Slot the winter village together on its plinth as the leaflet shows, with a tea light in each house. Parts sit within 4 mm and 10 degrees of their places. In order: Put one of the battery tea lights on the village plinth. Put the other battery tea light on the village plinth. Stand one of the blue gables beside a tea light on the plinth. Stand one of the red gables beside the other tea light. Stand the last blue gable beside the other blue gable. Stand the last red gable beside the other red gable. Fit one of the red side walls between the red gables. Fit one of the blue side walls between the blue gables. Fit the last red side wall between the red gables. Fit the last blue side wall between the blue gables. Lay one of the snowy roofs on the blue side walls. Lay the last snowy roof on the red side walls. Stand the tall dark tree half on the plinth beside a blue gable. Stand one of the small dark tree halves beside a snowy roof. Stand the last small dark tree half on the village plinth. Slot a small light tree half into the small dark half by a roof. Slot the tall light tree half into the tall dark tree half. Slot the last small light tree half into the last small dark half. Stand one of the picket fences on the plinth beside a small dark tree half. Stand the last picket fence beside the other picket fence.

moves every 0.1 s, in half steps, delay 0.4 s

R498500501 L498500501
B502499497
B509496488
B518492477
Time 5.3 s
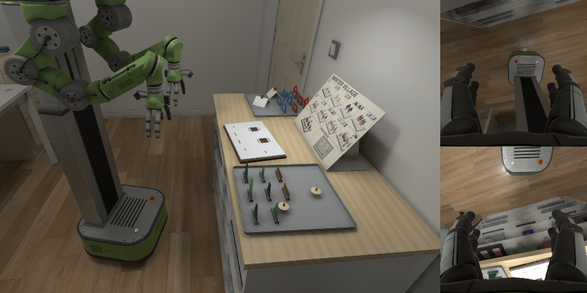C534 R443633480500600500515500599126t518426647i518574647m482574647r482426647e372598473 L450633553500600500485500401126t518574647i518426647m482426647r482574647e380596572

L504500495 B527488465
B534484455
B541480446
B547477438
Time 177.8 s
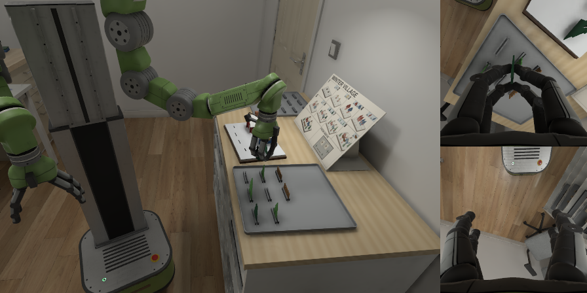C534 R395628366500600500588500547126t518426647i518574647m482574647r482426647e347593419 L544635436502600500569498572000t519505645i518493646m482494645r482504646e473596455

L485498550501462497500
L484498549501464497500
L486498548500464500500
L487498549500462500500
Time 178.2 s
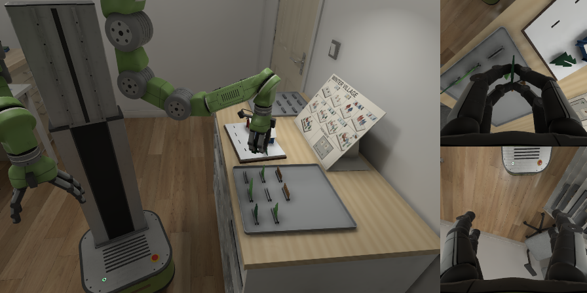C534 R395628366500600500588500547126t518426647i518574647m482574647r482426647e347593419 L542634447502600500546499589000t519505645i518493646m482494645r482504646e470598460

L487498549500462500500
L487498549500464500500
L487498549499464498500
L485496550499462498500
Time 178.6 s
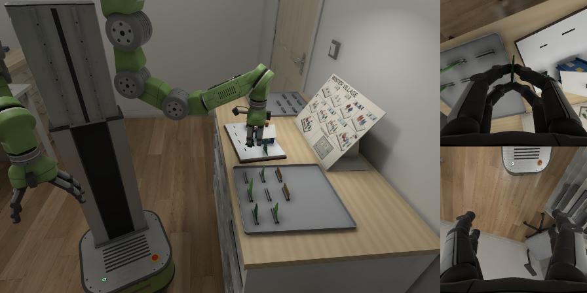C534 R395628366500600500588500547126t518426647i518574647m482574647r482426647e347593419 L539634457503600501519499598000t519505645i518493646m482494645r482504646e466600464

L484498549499462498500
L485498550499464498500
L487498549500464500500
L487498549500462500500
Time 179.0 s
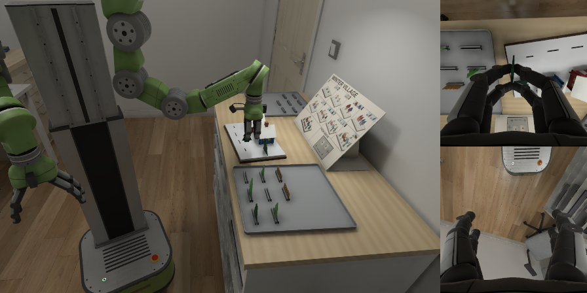C534 R395628366500600500588500547126t518426647i518574647m482574647r482426647e347593419 L537634467504600501495499600000t519505645i518493646m482494645r482504646e464601467

L486498548499462498500
L486498548499464498500
L487498549499464498500
L485496550500462500500
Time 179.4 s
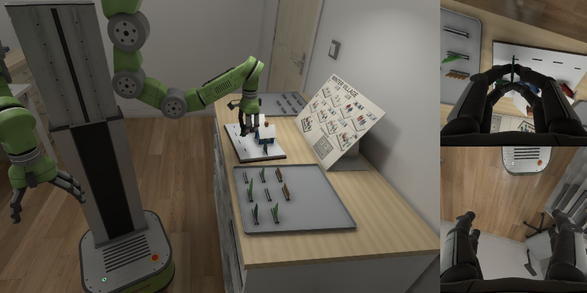C534 R395628366500600500588500547126t518426647i518574647m482574647r482426647e347593419 L534634479504600501464500593000t519505645i518493646m482494645r482504646e462602470

L487496549500462500500
L486498548499462498500
L486498548499464498500
L486498548499464498500
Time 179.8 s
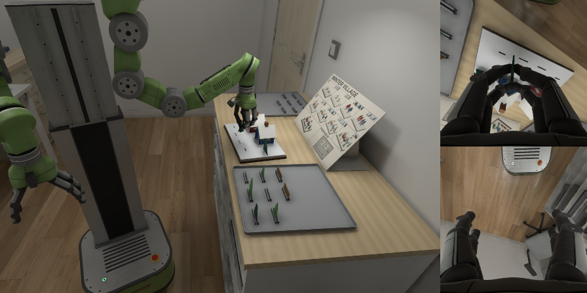C534 R395628366500600500588500547126t518426647i518574647m482574647r482426647e347593419 L532634489505600501439502579000t519505645i518493646m482494645r482504646e460603473

L487498549499462498500
L487498549499462498500
L487498549499464498500
L486498548499464498500
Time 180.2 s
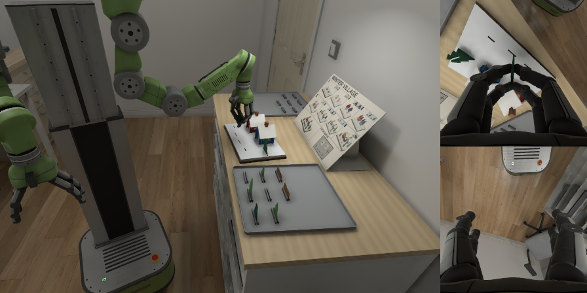C534 R395628366500600500588500547126t518426647i518574647m482574647r482426647e347593419 L529634500505600502419503559000t519505645i518493646m482494645r482504646e460603476

L487500549499462498500
L487508549499462498500
L486516548499464498500
L486528548499464498500
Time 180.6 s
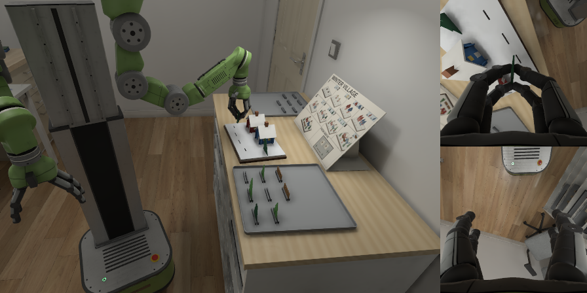C534 R395628366500600500588500547126t518426647i518574647m482574647r482426647e347593419 L527634511506600501406505534000t519505645i518493646m482494645r482504646e460603480

L486538548499464498500
L487546542499466498500
L488548537501472497500
L492538527501480497500
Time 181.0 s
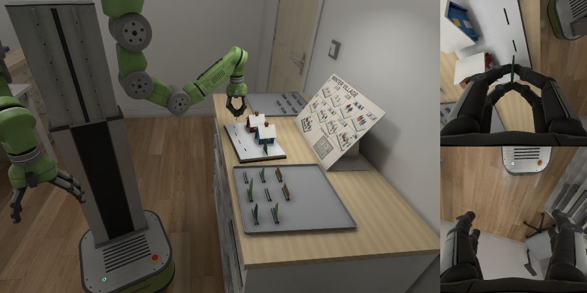C534 R395628366500600500588500547126t518426647i518574647m482574647r482426647e347593419 L525636520506600502401506510000t519505645i518493646m482494645r482504646e461605484

L492528517500486500500
L496514508500492500500
hold
hold
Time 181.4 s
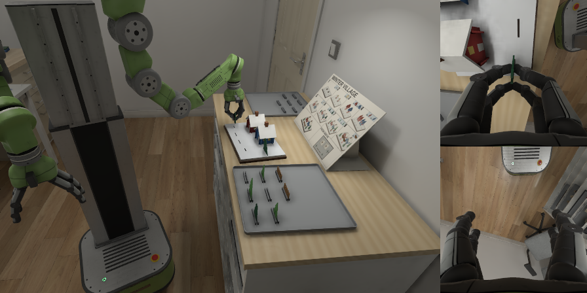C534 R395628366500600500588500547126t518426647i518574647m482574647r482426647e347593419 L523647530507600502402507483000t519505645i518493646m482494645r482504646e460612487

hold
hold
L499508498499502503500e506510506
L499516498496502505500e508510504
L499516498e505504504
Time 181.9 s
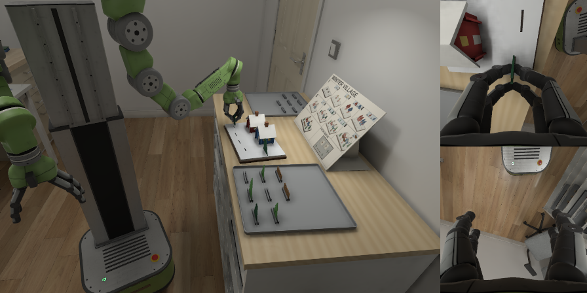C534 R395628366500600500588500547126t518426647i518574647m482574647r482426647e347593419 L522649532507600502403507478000t519505645i518493646m482494645r482504646e460613488

L500512500e500498500
L497512499
L497510499
L497506499
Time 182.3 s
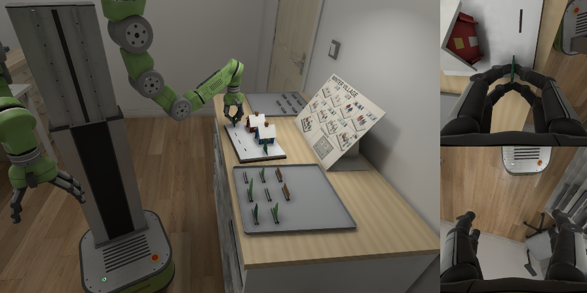C534 R395628366500600500588500547126t518426647i518574647m482574647r482426647e347594419 L522652532505600501402505479000t519505645i518493646m482494645r482504646e461614488

hold
hold
hold
Lt500483491i500526485m500525485r500474484
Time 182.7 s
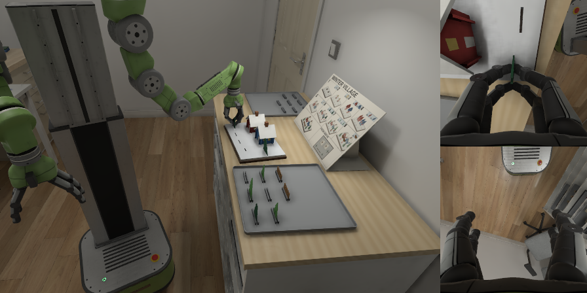C534 R395628366500600500588500547126t518426647i518574647m482574647r482426647e347593419 L522654532504600501402504479000t519505645i518493646m482494645r482504646e460615488

Lt500494497i500510496m500509496r500490496
Lt500501500i500499500m500499500r500501500
Lt500501500i500499500m500499500r500501500
Lt500502500i500498500m500499500r500502500
Lt500502500i500498500m500499500
Lt500506500i500495500m500495500r500506500
Lt500512500i500489500m500489500r500513500
Lt500512500i500489500m500488500r500514500
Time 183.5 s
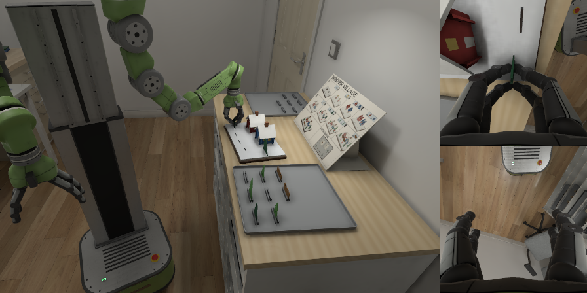C534 R395628366500600500588500547126t518426647i518574647m482574647r482426647e347593419 L522654532505600501402505479001t519507646i518490646m482492646r482506647e460615488

Li500492500r500511500
Lr500506500
hold
Lt500501500m500499500
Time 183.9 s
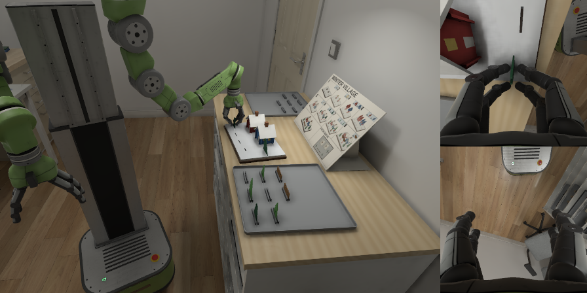C534 R395628366500600500588500547126t518426647i518574647m482574647r482426647e347593419 L522655532504600501402504479016t519515646i518484646m482486646r482513647e460615488

L498496501
L497492499
L499474498
L499452498500502500500
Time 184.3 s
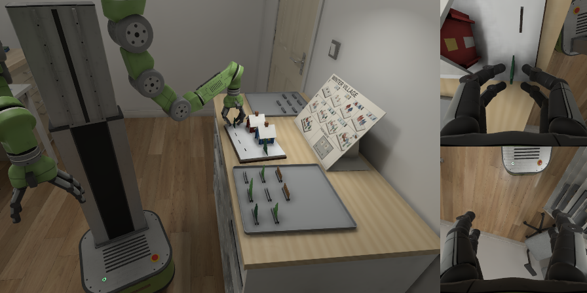C534 R395628366500600500588500547126t518426647i518574647m482574647r482426647e347593419 L522655532505600501402505479027t519521646i518478646m482479646r482521647e460615488

L500428493500506500500
L498418482500510500500
L501440466500522500500
L502472448500532500500
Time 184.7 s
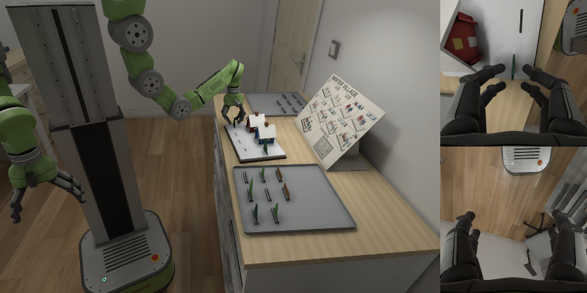C534 R395628366500600500588500547126t518426647i518574647m482574647r482426647e347593419 L522651532505600501402505479028t519522646i518478646m482479646r482522647e460614488

L505490442500536500500
L505496442500538500500
L505498442500538500500
L503498443499536498500
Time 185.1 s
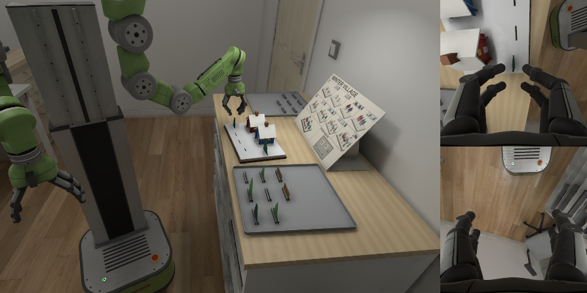C534 R395628366500600500588500547126t518426647i518574647m482574647r482426647e347593419 L523637526505600500401505491028t519522646i518478646m482479646r482522647e461606487

L503496443497536499500
L503496443498538501500
L503496443500538500500
L503496443500536500500
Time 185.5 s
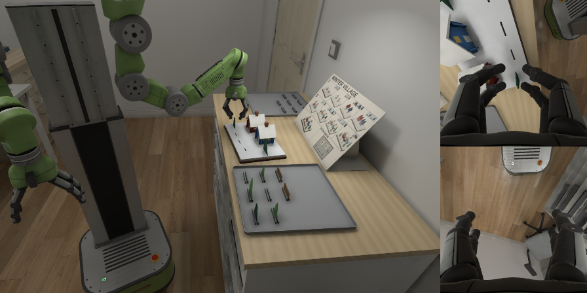C534 R395628366500600500588500547126t518426647i518574647m482574647r482426647e347593419 L524636513505600500402505519028t519522646i518478646m482479646r482522647e459605482

L503496443499536498500
L503498443499536498500
L503496443500536500500
L503496443500536500500
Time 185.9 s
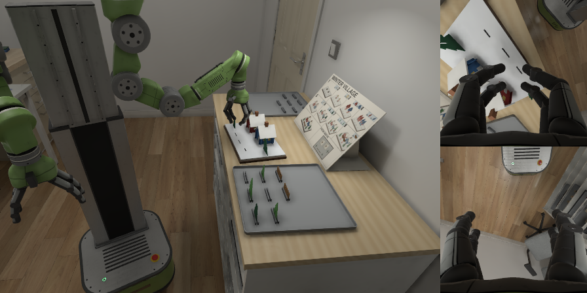C534 R395628366500600500588500547126t518426647i518574647m482574647r482426647e347593419 L525636501505600498411505546028t519522646i518478646m482479646r482522647e457604477

L503496443499536498500
L504496445499536498500
L504496445500536500500
L503496443500538500500
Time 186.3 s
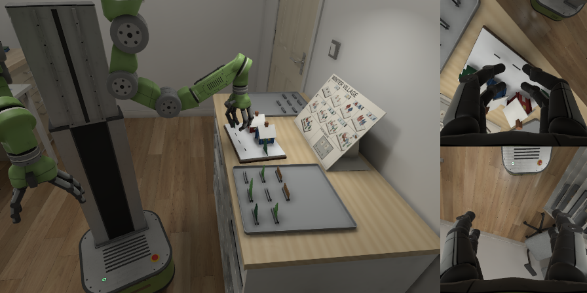C534 R395628366500600500588500547126t518426647i518574647m482574647r482426647e347593419 L526635488504600497427505568028t519522646i518478646m482479646r482522647e455603473

L503496443500538500500
L503496443499536498500
L503496443499536498500
L504498445500536500500
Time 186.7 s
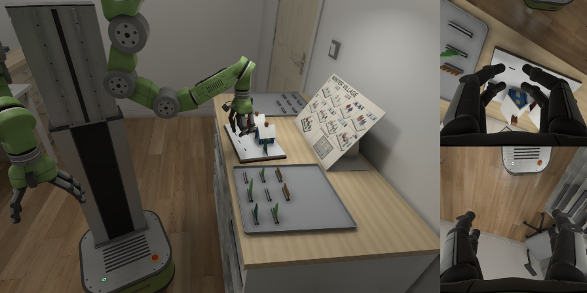C534 R395628366500600500588500547126t518426647i518574647m482574647r482426647e347593419 L528635476504600496449505586028t519522646i518478646m482479646r482522647e455602470

L504496445502536499500
L503496443501536497500
L503496443499538498500
L503496443500538500500
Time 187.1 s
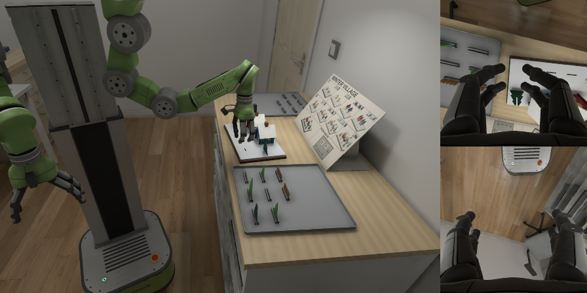C534 R395628366500600500588500547126t518426647i518574647m482574647r482426647e347593419 L529634463503600496475505597028t519522646i518478646m482479646r482522647e455601467

L504496445500536500500
L506494443500536500500
L503494443499536498500
L503496443499536498500
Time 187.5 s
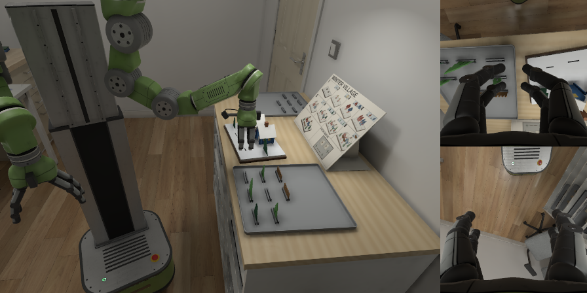C534 R395628366500600500588500547126t518426647i518574647m482574647r482426647e347593419 L530634450502600496503504600028t519522646i518478646m482479646r482522647e457600464

L503496443502536499500
L503494443502536499500
L503496446499538498500
L503496446499538498500
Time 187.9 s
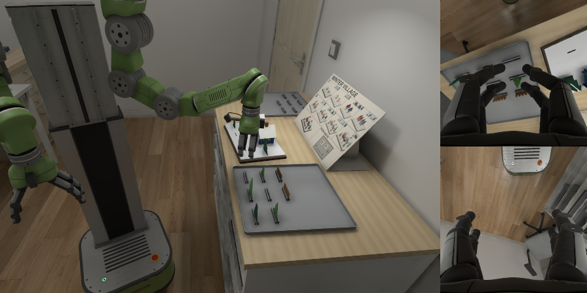C534 R395628366500600500588500547126t518426647i518574647m482574647r482426647e347593419 L531633437501600496530504595028t519522646i518478646m482479646r482522647e460598460

L503496443500536500500
L503496443502536499500
L503496443501536497500
L503496443499536498500
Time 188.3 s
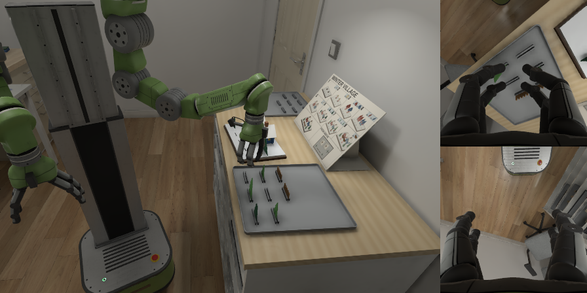C534 R395628366500600500588500547126t518426647i518574647m482574647r482426647e347593419 L532633425501600497555503583028t519522646i518478646m482479646r482522647e464596455

L504498445500536500500
L504500445502538499500
L503506443501538497500
L503512443499536498500
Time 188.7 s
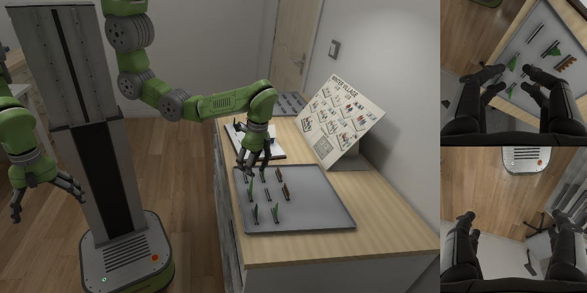C534 R395628366500600500588500547126t518426647i518574647m482574647r482426647e347593419 L534633412500600498576501565028t519522646i518478646m482479646r482522647e468593449

L503518446500536500500
L503520446502534499500
L501522451501532497500
L501522458499528498500
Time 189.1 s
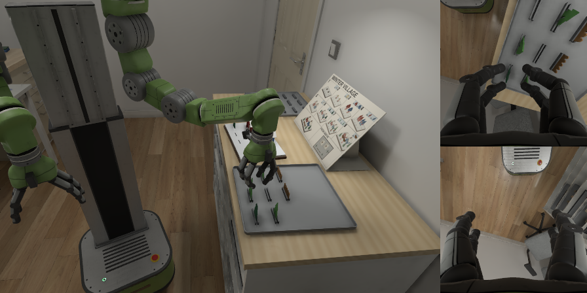C534 R395628366500600500588500547126t518426647i518574647m482574647r482426647e347593419 L535634400500600499591501541028t519522646i518478646m482479646r482522647e472591442

L502518470499520498500
L500514481499512498500
L499506491499506498500
hold
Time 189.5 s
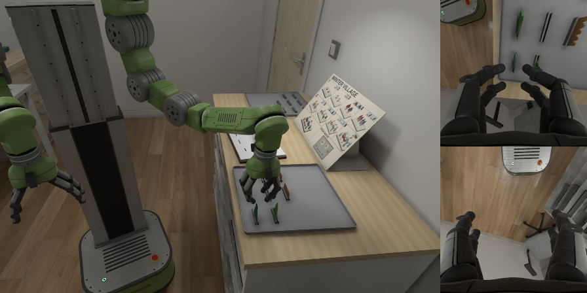C534 R395628366500600500588500547126t518426647i518574647m482574647r482426647e346593419 L536639388500600500599500517028t519522646i518478646m482479646r482522647e475589435

hold
L497498502
L497502502t500499500i500502500m500502500r500497500
L498518501500502500500t500497500i500504500m500504500r500495500
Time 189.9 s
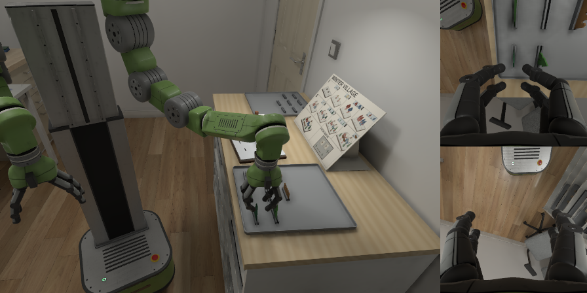C534 R395628366500600500588500547126t518426647i518574647m482574647r482426647e346593419 L536642384500600500600500509028t519522646i518478646m482479646r482522647e476589432

L497536499
L497546499t500497501i500504501m500504501r500495500
L498550501t500497501i500504500m500504500r500495500
L498542501t500496500i500505500m500504500r500495500
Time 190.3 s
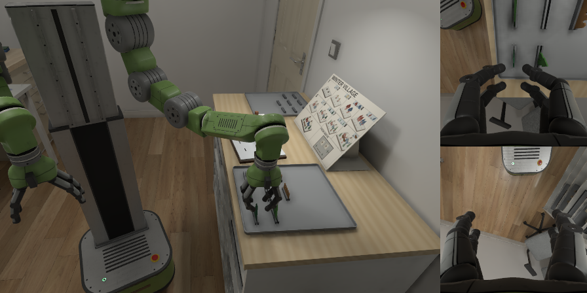C534 R395628366500600500588500547126t518426647i518574647m482574647r482426647e346593419 L536643384500600500600500509027t519521646i518479646m482479646r482521647e476590432

L497528502t500495500i500506500m500505500r500495500
L497512502t500495500i500505500m500505500r500495500
Lt500495500i500505500m500505500r500495500
L498498501t500495500i500506500m500505500r500495500
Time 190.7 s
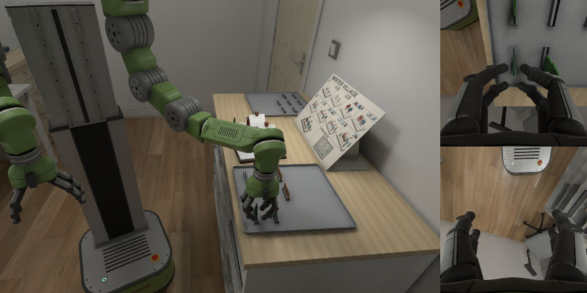C534 R395628366500600500588500547126t518426647i518574647m482574647r482426647e346593419 L536653384500600500600500508018t519518647i518483647m482484647r482515647e476593432

Lt500495500i500505500m500505500r500495500
Lt500495500i500505500m500505500r500495500
Lt500495500i500502500m500505500
Lt500492496i500514493m500512494r500487493
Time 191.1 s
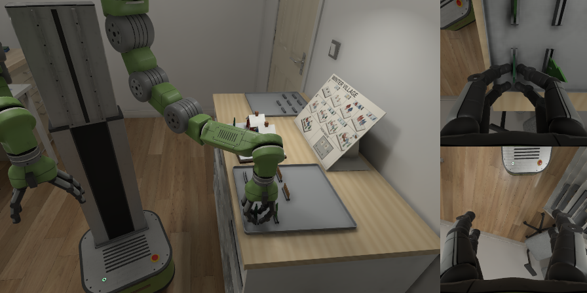C534 R395628366500600500588500547126t518426647i518574647m482574647r482426647e346593419 L536656384500600500600500508007t519512647i518489647m482489647r482509647e476595432

Lt500483490i500527484m500525485r500475484
L498496501t500477485i500537474m500534476r500466475
L498486501i500535476m500533477
L498474501t500477486i500535476m500533477r500467477
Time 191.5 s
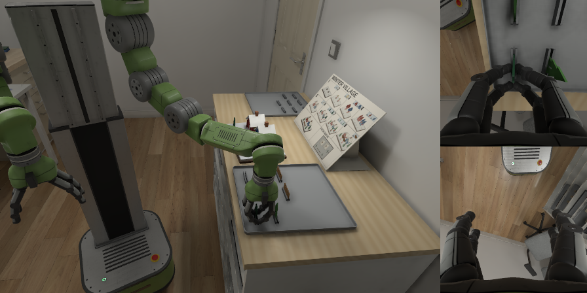C534 R395628366500600500588500547126t518426647i518574647m482574647r482426647e346593419 L536656384500600500600500508000t519507647i518492648m482493647r482506647e476595432

L496462505
L498448511
L498434530
L496424548500498500500
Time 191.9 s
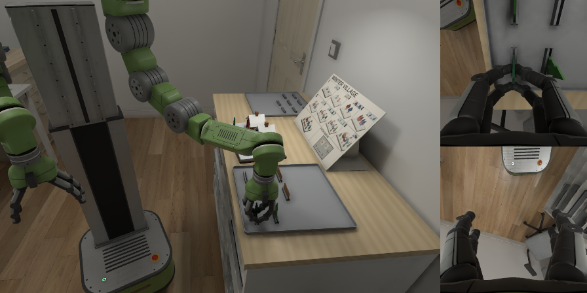C534 R395628366500600500588500547126t518426647i518574647m482574647r482426647e346593419 L536654384500600500600500508000t519506646i518494646m482494646r482504645e476594432

L496422563
L496428574499496503500
L496452589
L495478599501496502500
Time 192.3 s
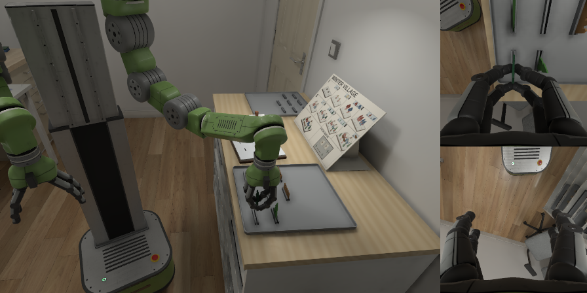C534 R395628366500600500588500547126t518426647i518574647m482574647r482426647e346593419 L536644387501600500600500508000t519506646i518494646m482494646r482504645e475592434

L496498603501496502500
L496512603501496502500
L496524603504496502500
L495528601503496501500
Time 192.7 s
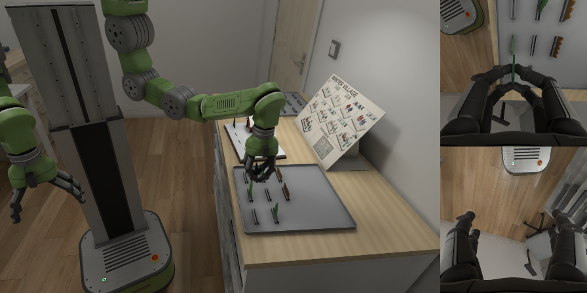C534 R395628366500600500588500547126t518426647i518574647m482574647r482426647e347593419 L536630405500600499599500511000t519506646i518494646m482494646r482504645e472588442

L495530601501496502500
L495530599501496502500
L497530600501494502500
L497530600
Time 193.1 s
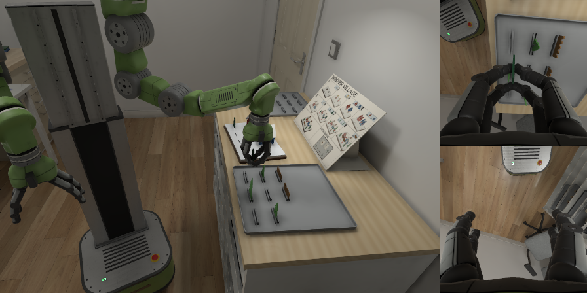C534 R395628366500600500588500547126t518426647i518574647m482574647r482426647e347593419 L535633427499600499599501514000t519506646i518494646m482494646r482504645e467591453

L495530599502496499500
L496530596502496499500
L496526584502496499500
L496524570e493504519
